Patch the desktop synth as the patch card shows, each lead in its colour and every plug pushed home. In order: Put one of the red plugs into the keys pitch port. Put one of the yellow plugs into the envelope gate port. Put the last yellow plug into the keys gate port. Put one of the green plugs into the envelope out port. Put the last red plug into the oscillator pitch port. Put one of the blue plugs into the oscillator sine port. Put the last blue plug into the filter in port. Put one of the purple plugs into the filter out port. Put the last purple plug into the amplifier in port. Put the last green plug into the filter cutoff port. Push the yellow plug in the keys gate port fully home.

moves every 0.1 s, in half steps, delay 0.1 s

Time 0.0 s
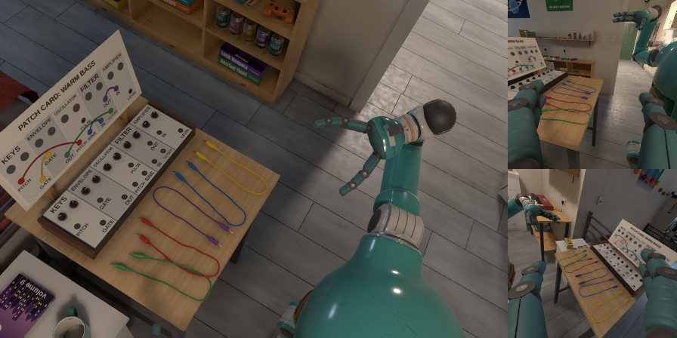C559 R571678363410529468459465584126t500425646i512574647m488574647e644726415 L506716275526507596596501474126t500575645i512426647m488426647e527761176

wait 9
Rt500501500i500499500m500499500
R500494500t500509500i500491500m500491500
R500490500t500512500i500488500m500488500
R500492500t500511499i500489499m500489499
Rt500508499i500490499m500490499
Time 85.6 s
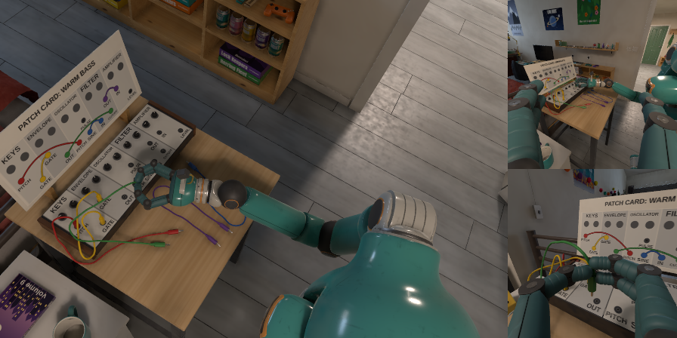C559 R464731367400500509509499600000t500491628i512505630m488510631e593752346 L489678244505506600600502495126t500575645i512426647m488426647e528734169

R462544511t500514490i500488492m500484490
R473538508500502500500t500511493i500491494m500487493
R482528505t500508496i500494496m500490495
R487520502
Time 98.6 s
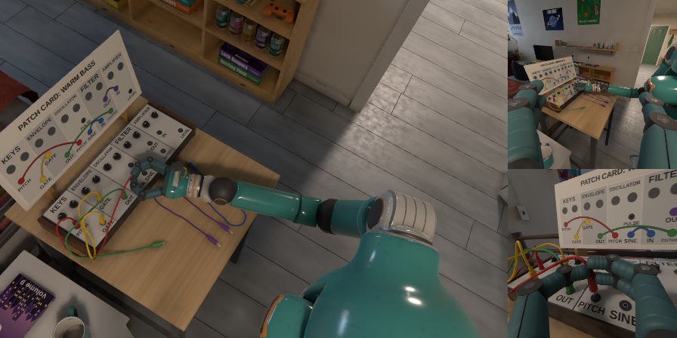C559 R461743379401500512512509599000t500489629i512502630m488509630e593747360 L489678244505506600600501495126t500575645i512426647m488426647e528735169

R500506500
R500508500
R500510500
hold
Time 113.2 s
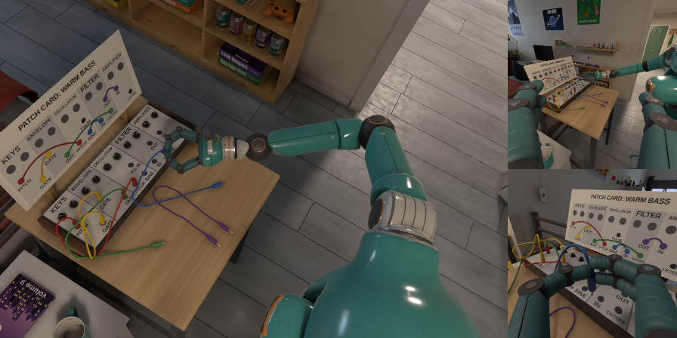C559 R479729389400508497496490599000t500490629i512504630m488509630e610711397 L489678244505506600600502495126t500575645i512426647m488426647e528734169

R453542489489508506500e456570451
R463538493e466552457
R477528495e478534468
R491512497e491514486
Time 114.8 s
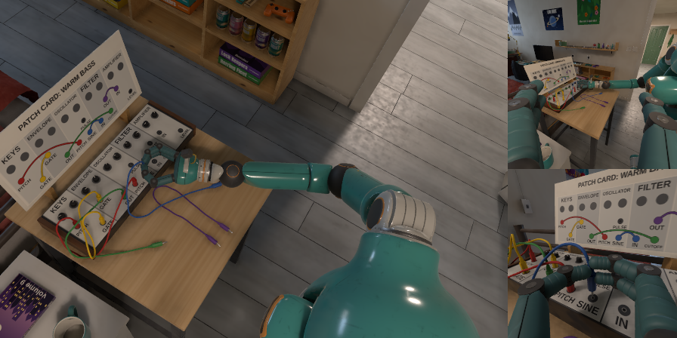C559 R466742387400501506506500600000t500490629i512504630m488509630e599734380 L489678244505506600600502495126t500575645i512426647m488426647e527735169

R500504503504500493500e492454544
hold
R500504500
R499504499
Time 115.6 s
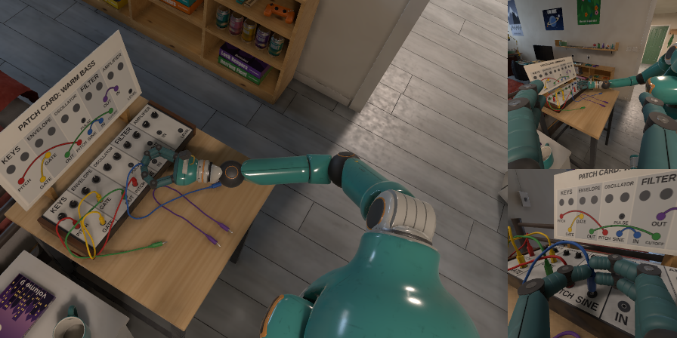C559 R466744387400504506506497600000t500490629i512504630m488509630e598729386 L489678244505506600600502495126t500575645i512426647m488426647e527735169

hold
hold
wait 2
R500506500
R500508500
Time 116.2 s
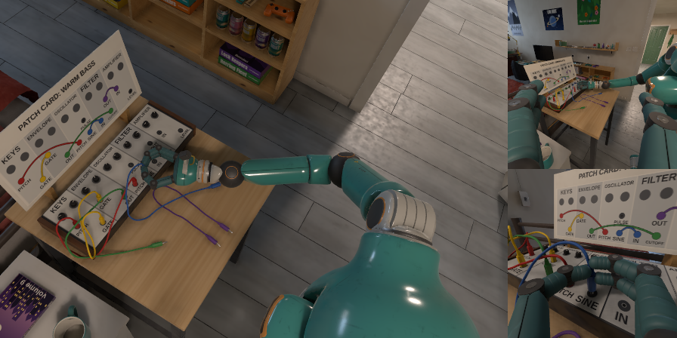C559 R466744387400505506506497600000t500490629i512504630m488509630e598729385 L489678244505506600600501495126t500575645i512426647m488426647e528735169

R500512500
R500518500
R501522499
R503526500
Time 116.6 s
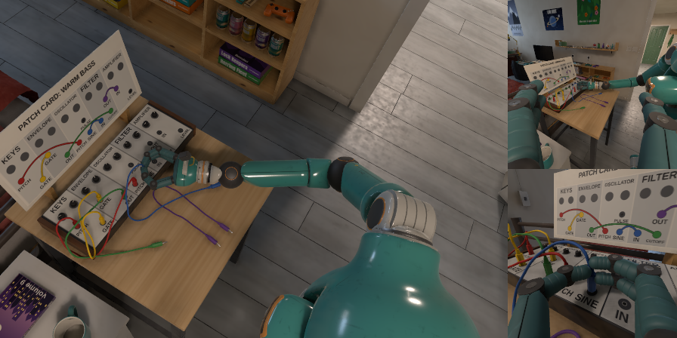C559 R466745387400504506505497600000t500490629i512504630m488509630e598732383 L489678244505506600600502495126t500575645i512426647m488426647e527735169

R501528499
R504534498501500499500
R504536498
hold
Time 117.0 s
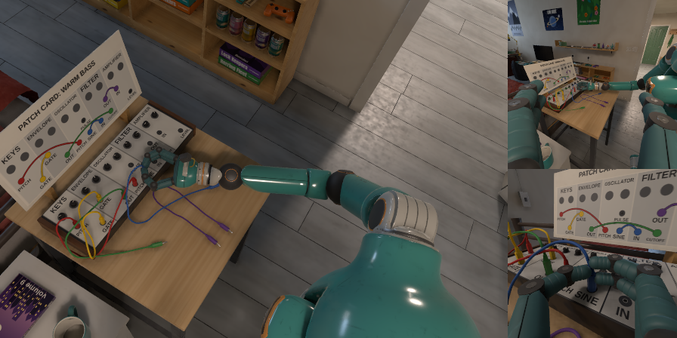C559 R466747387400502506506497600000t500490629i512504630m488509630e598738375 L490678244505506600600502495126t500575645i512426647m488426647e528735169

R501526499
R501518499
R501510499
R500504500
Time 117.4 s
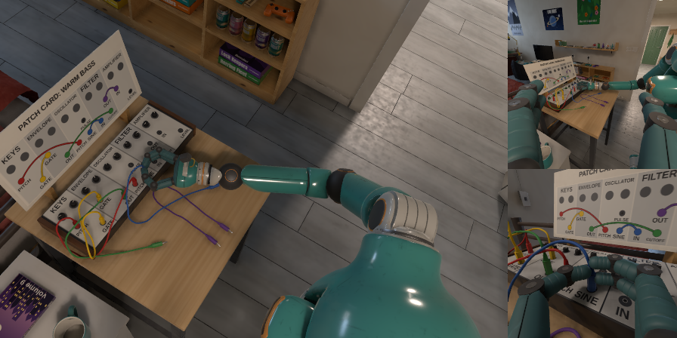C559 R466747387400503506506497600000t500490629i512504630m488509630e598735379 L489679244505506600600501495126t500575645i512426647m488426647e528735169

R500502500e501486514
Re499494504
hold
hold
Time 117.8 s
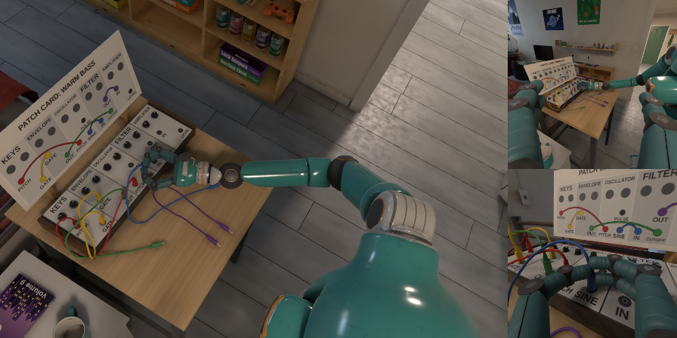C559 R466746387400504506505497600000t500490629i512504630m488509630e598731384 L489678244505506600600502495126t500575645i512426647m488426647e527735169

Rm500483490
Rt500512491i500493494m500488493
Rt500501498i500504499m500499498
Rt500493501i500512500m500507500
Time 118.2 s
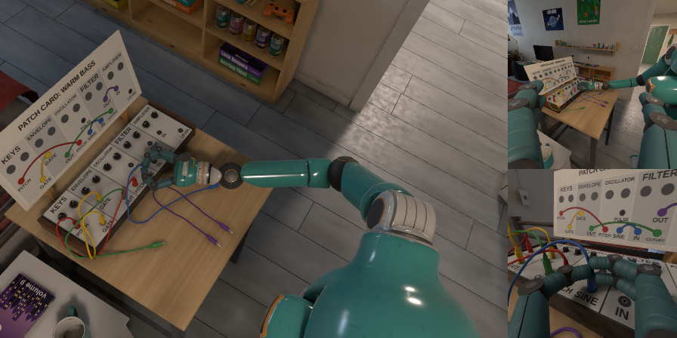C559 R466746387400504506506497600000t500490629i512505630m488509630e598731383 L489678244505506600600502495126t500575645i512426647m488426647e527735169

Rt500492501i500512500m500508500
Rt500492501i500510501m500508500
Rt500495500i500504501m500504500
Rt500499500
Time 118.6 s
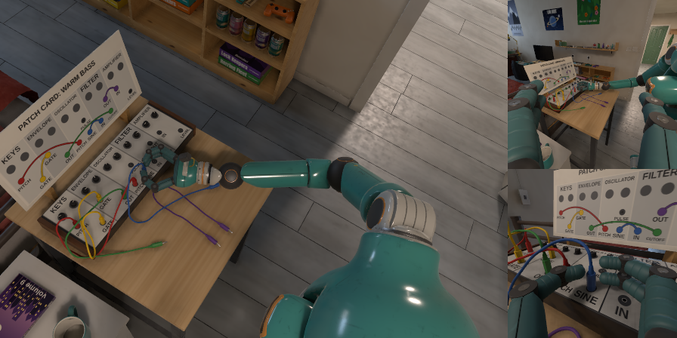C559 R466747388400504506506497600018t500482630i512517630m488517630e598731383 L489678244505506600600502495126t500575645i512426647m488426647e527735169

R501500499
R510500498t500501500m500499500
R521498498
R534498499
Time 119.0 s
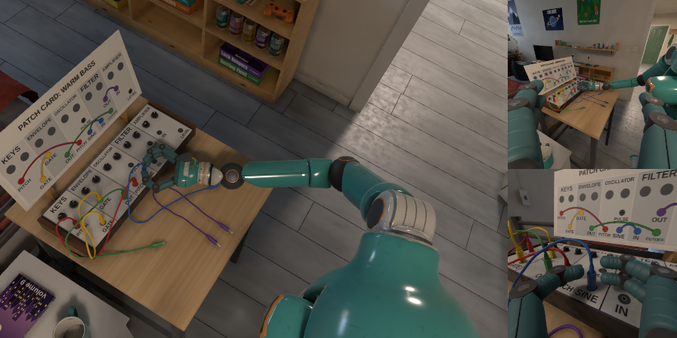C559 R467746387400504506506497600019t500481630i512517631m488517630e598731383 L489678244505506600600502495126t500575645i512426647m488426647e527735169

R542494498
R552494497500498500500e552494502
R561494499501492496500e562494498
R565496500512476484500e565488498
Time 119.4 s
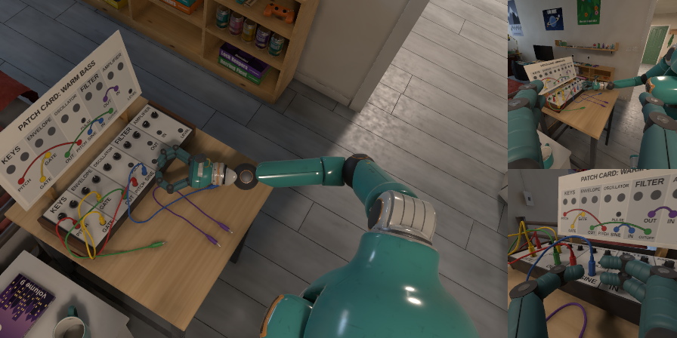C559 R477745387400505504504497600018t500482630i512517631m488517630e607729385 L489678244505506600600501495126t500575645i512426647m488426647e527735169

R562494503523458472500e553468514
R557502506530450459500e527426550
R547498500532448454500
R541496500535454445500
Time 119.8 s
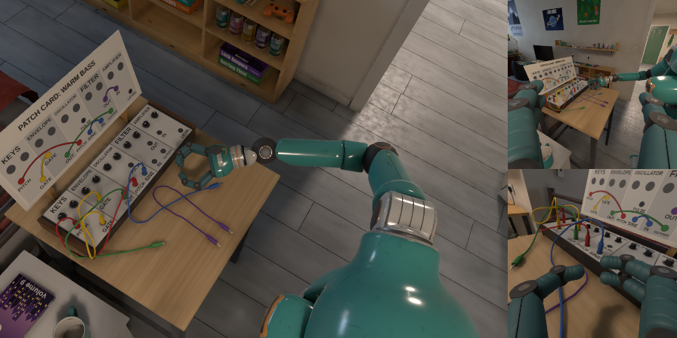C559 R490745386407529478472482594018t500482630i512517631m488517630e618720390 L489678244505506600600502495126t500575645i512426647m488426647e528735169

R544500500533462438500
R548502501529474431500
R550506500524488427500
R550508500524504427500
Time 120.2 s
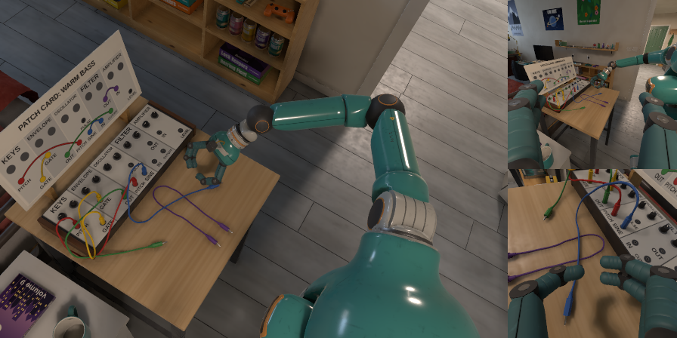C559 R501746385439573469441484580018t500482630i512517631m488517630e611691405 L489678244505506600600502495126t500575645i512426647m488426647e528735169

R548512498524514427500
R541516497529520431500
R532520497530522438500
R523524496524516454500
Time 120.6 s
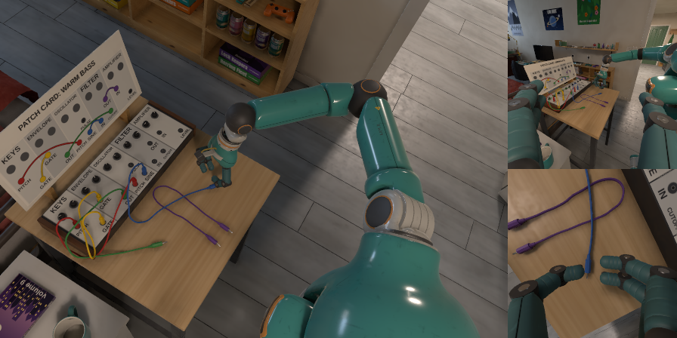C559 R511749386482598490447499585018t500482630i512517631m488517630e597683407 L489678244505506600600502495126t500575645i512426647m488426647e528735169

R515526495515510473500
R508518497507504487500
hold
hold
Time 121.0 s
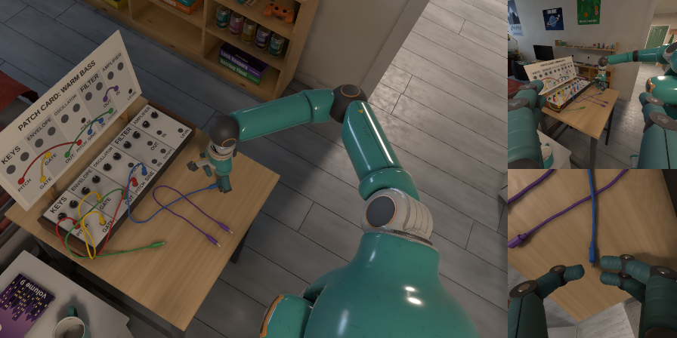C559 R515753386500600500452500588018t500482630i512517631m488517630e586687406 L489678244505506600600502495126t500575645i512426647m488426647e528735169

R500502497
hold
hold
hold
R500502500
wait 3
R493510496500502500500
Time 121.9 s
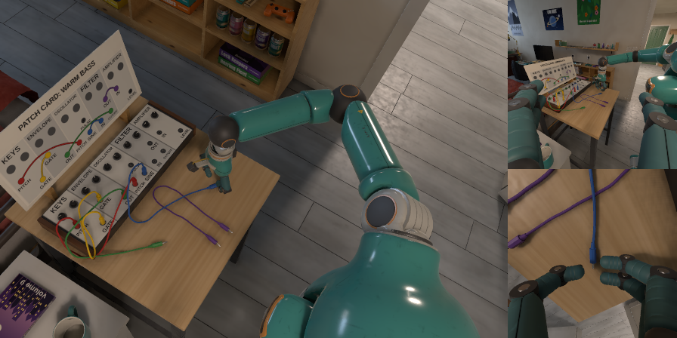C559 R515754385500600500452500588018t500482630i512517631m488517630e586687406 L489678244505506600600502495126t500575645i512426647m488426647e528735169

R486520492
R483530492500504500500
R483534495500506500500
R489534498
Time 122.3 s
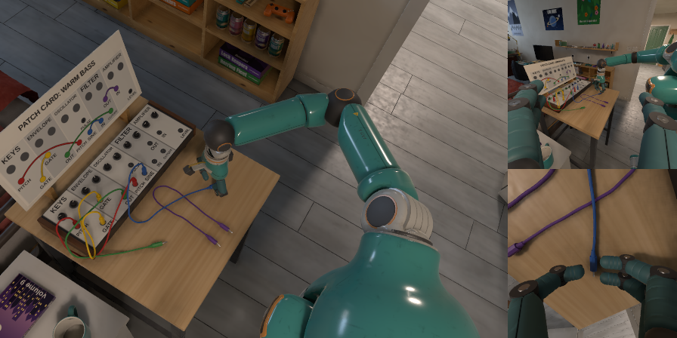C559 R512758384500600500454500589018t500482630i512517631m488517630e583691405 L489678244505506600600501495126t500575645i512426647m488426647e528735169

R496530499
R499524499
R499518499
hold
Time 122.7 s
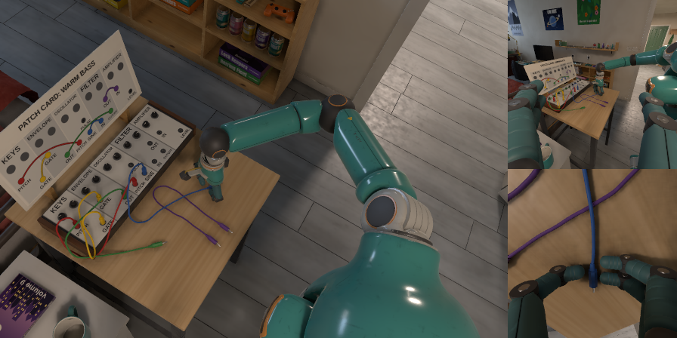C559 R511764384500600500455500589018t500482630i512517631m488517630e582695403 L489678244505506600600502495126t500575645i512426647m488426647e528735169

R500502500500502500500
hold
hold
hold
